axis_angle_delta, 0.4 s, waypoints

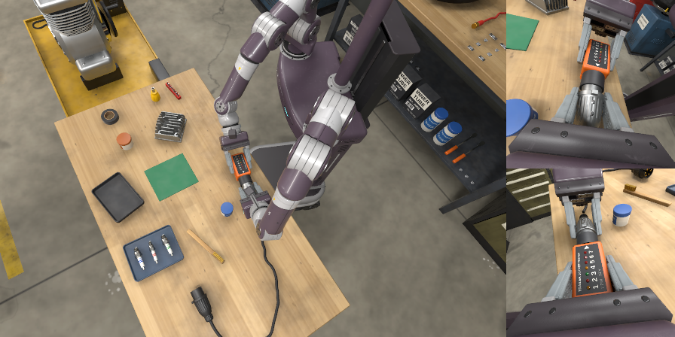R 339 227 27, -13 81 -58, 99 16 1, 56. L 324 315 27, 9 -79 -61, -98 -18 9, 44. Base. Camera 465 681 1060, -15 -39 -91, -98 18 9

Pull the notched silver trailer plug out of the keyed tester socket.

right position: 0.0 -0.2 -0.1; rotation: 0.06 -0.19 0.98 0.8; gripper: 4.6
left position: 0.2 0.5 0.0; rotation: 0.12 0.03 -0.99 4.3; gripper: 3.4
base: 0.0 0.0 0.0
